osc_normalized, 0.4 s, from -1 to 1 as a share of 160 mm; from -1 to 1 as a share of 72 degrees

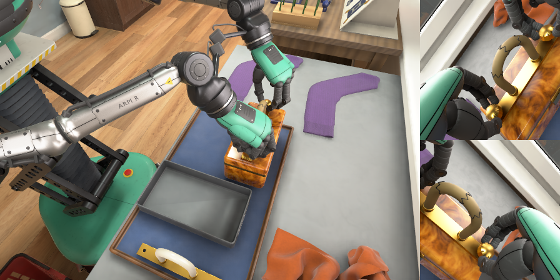R 636 -16 848, 0 0 -100, 100 6 0, 17, tips 16 32 124, 24 64 125, 6 64 124, -10 40 61, -21 40 55. L 652 138 848, 0 1 -100, -86 52 0, 18, tips 14 -30 123, 24 -63 124, 6 -63 124, -9 -40 61, -21 -39 55. Camera 662 -340 1270, -20 60 -78, 96 29 -3

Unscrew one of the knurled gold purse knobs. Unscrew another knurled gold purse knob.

[-0.001, -0.003, 0.000, -0.002, -0.007, 0.464, 0.97, -0.001, 0.020, -0.006, 0.001, -0.010, 0.000, -0.001, -0.009, 0.001, 0.001, 0.006, -0.022, -0.005, 0.004, -0.018, -0.003, 0.000, -0.005, -0.010, -0.005, 0.605, 0.96, 0.000, -0.016, -0.002, -0.004, 0.020, -0.008, -0.001, 0.013, -0.007, -0.005, -0.005, -0.025, -0.001, -0.007, -0.012]
